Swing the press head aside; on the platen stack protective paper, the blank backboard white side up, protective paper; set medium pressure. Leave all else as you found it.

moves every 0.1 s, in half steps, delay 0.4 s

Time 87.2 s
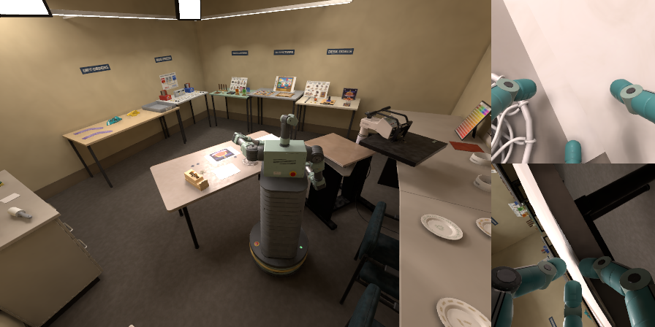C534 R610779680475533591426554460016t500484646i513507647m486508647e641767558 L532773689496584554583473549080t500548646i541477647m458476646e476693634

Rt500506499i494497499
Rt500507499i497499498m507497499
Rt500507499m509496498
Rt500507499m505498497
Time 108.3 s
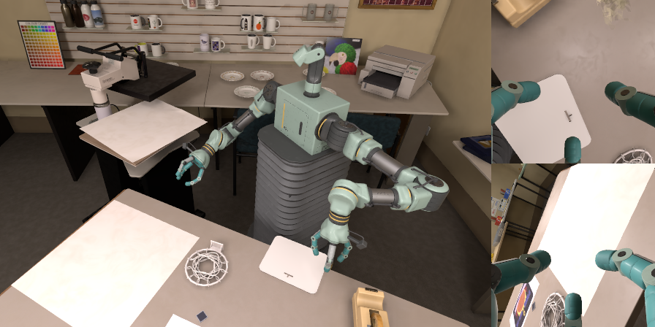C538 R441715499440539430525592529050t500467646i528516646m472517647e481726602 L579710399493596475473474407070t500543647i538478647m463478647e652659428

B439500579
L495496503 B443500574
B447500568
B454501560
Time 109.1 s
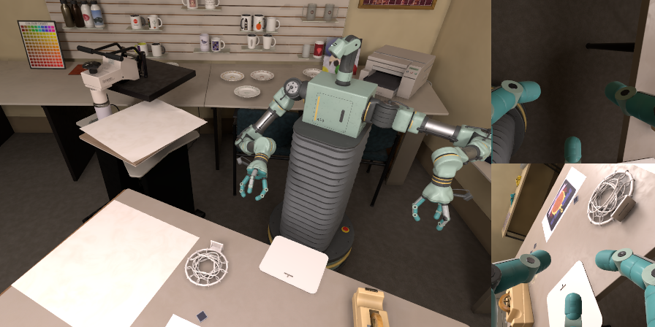C538 R515715478475539411510592537050t500467646i528516646m472517647e507726587 L681710446504596474515474405070t500543647i538478647m463478647e735659502

hold
hold
hold
hold
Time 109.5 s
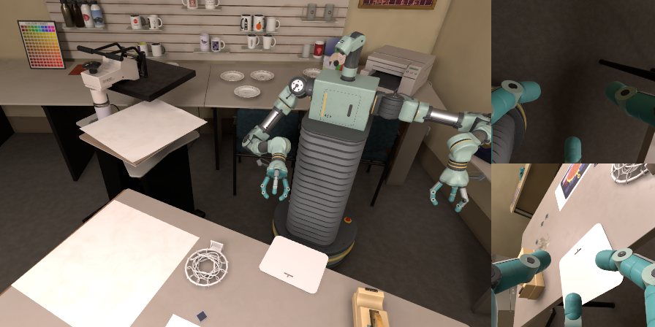C538 R536715478486538409505592538050t500467646i528516646m472517647e515726585 L705710466507596474527474407070t500543647i538478647m463478647e752659529

hold
hold
hold
hold
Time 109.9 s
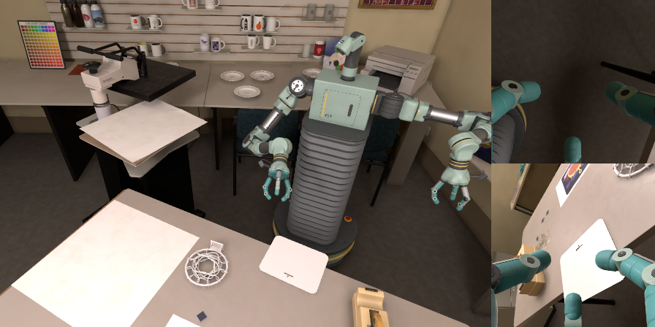C538 R537716477487539409505592539050t500467646i528516646m472517647e515726585 L706710467508597475527474407070t500543647i538478647m463478647e753659531

R507508497t500502500i498499500m502499500
R517522493t500504499i495497499m506496498
R535544483t500502500i498499500m502499500
R548562475500502500500t500505499i494497498m506496498
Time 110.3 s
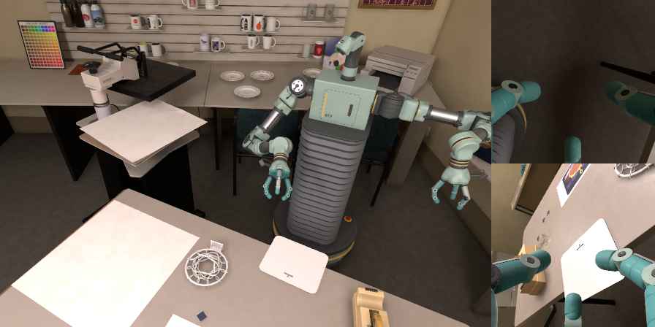C538 R538715478487539409505592538050t500467646i528516646m472517647e516726585 L707710468507596475527474408070t500543647i538478647m463478647e753659531

R560578467t500499501i501501501m498501501
R564586464
R567590462
R569590462500502500500t500499500e578532482 L499496504
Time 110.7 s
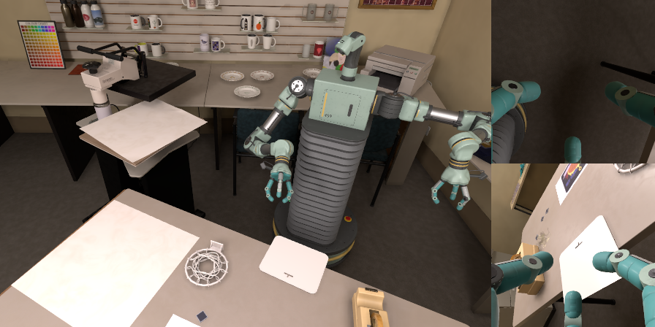C538 R540719476487539409505592538043t500470646i525515646m475514646e518728585 L707710468507596475527474407070t500543647i538478647m463478647e753659531

R569592462i501500500e580530480
R566590464
R556586466
R547580469i499499500m501500500
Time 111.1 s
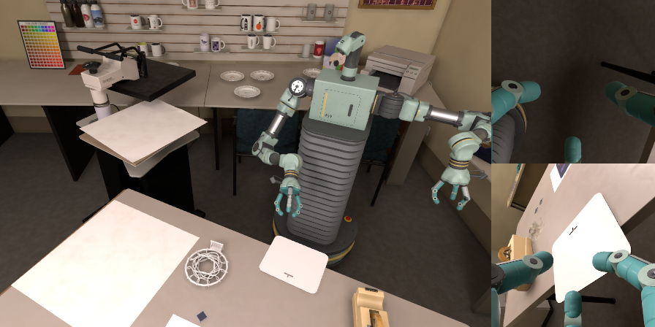C538 R551734469486539409505592538044t500470647i526515647m474515647e529734582 L707710468507596475527474407070t500543647i538478647m463478647e753659531

R530564466t500505499i494496498m506496498
R514546464t500503500i498499500m502499500
R497524455t500506498i493496497m507496497
R485510451t500500501i501501501m499501501
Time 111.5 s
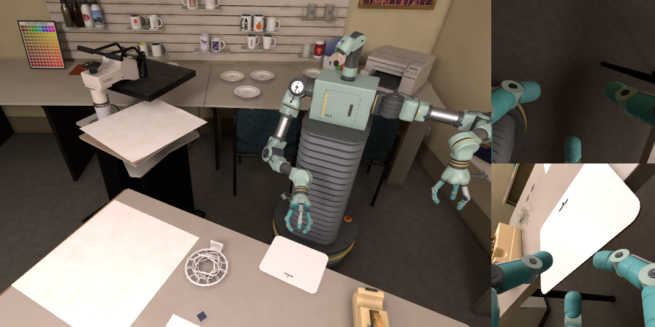C538 R563750462486539409506592539045t500469647i526515647m473515647e543739579 L707710468507596475527474407070t500543647i538478647m463478647e753659531

R482500447
R480496450t500498501
R485490457t500499500
R487488470
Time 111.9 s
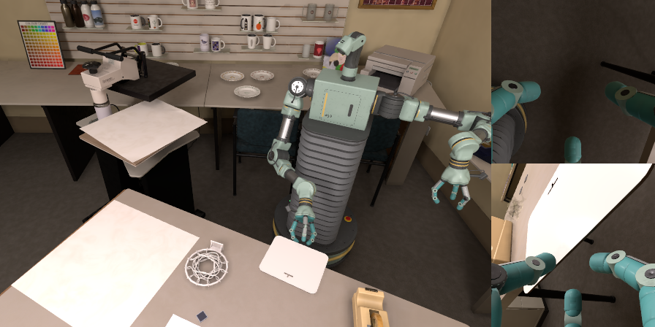C538 R567760456485539409506592538038t500473646i523513646m477513646e548738574 L707710468507596475527474407070t500543647i538478647m463478647e753659531

R493488483
R497490493
R498492500
hold
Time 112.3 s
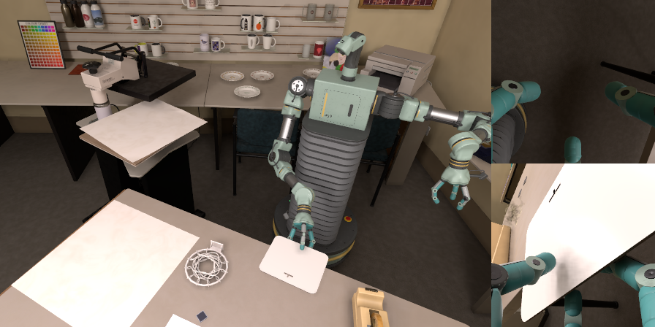C538 R564761446486539409506592538039t500472647i524514647m476514647e548734566 L707710468507596475527474407070t500543647i538478647m463478647e753659531

hold
R500496502t500504500i496498500m504498500
Rt500505500i496497500m504497500
Rt500505500i496497500m504497500
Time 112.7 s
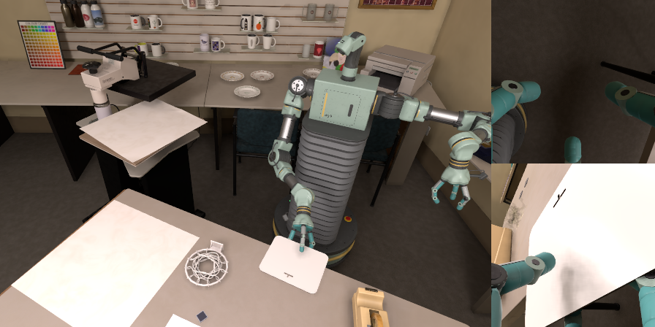C538 R563759443486539409506592539040t500472647i524514647m476514647e548732563 L707710468507596475527474407070t500543647i538478647m463478647e753659531

Rt500505500i496497500m505497500
Rt500505500i495497500m505497500
Rt500505500i495497500m505497500
Rt500505500i495497500m505497500
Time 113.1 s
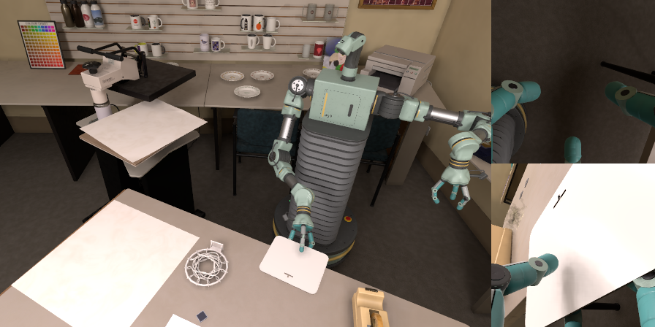C538 R563759443486539409506592539034t500475647i522513647m478513647e548732563 L707710468507596475527474407070t500543647i538478647m463478647e753659531

Rt500505500i495497500m505497500
Rt500505500i495496500m505497500
Rt500505500i495496500m505497500
Rt500501500i495496500m505497500
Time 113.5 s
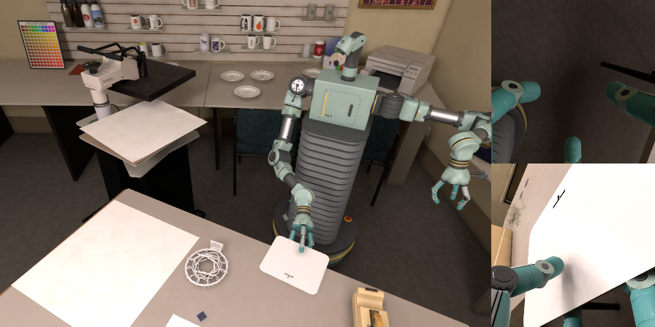C538 R563759443486539409506592539021t500482647i516510647m484509647e548732563 L707710468507596475527474407070t500543647i538478647m463478647e753659531

Ri494496499m505497499
Rt500500499i494496499m505497499
Rt500503499i497498499m502499499
Rt500512495i488492492m511494493
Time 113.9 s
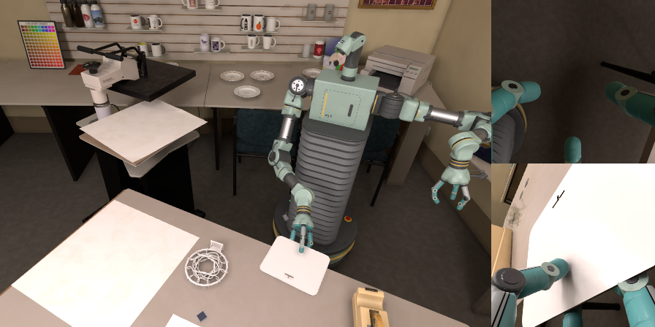C538 R563759443486539409506592538010t500486647i511507648m490506647e548732563 L707710468507596475527474407070t500543647i538478647m463478647e753659531

Rt500521489i478486482m521488483
R498494502t500526484i472483475m528484476
R499486504i474484477
R499474504
R499454504
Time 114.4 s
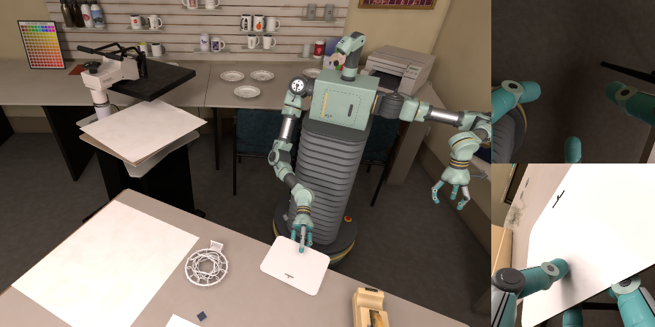C538 R563759443486539409506592538002t500487647i506504646m494503646e548732563 L707710468507596475527474407070t500543647i538478647m463478647e753659531

R500434502
R500418502
R500410500e493484483
R496400497
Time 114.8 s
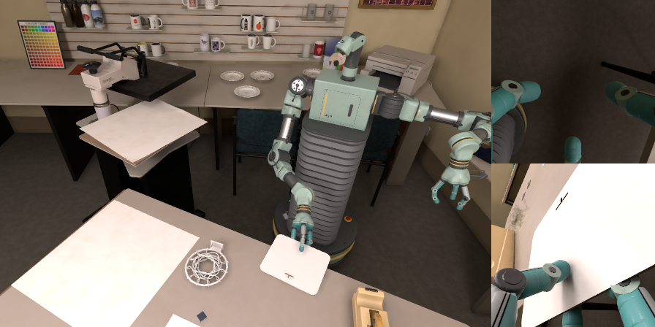C538 R563757443486538409506592538000t500488646i505503645m495502645e548732563 L707710468507596475527474407070t500543647i538478647m463478647e753659531

R493394495
R487384490
R482376485500502500500
R481370481
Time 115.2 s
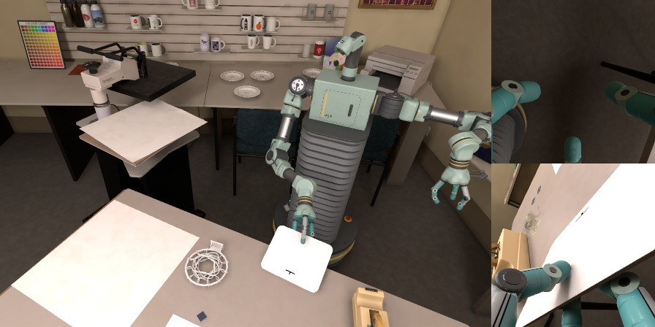C538 R563743443486539409506592539000t500489646i504503645m495501645e545730562 L707710468507596475527474407070t500543647i538478647m463478647e753659531

R481368481
R481372481e494442446
R480380483e496442451
R484404487e498452461
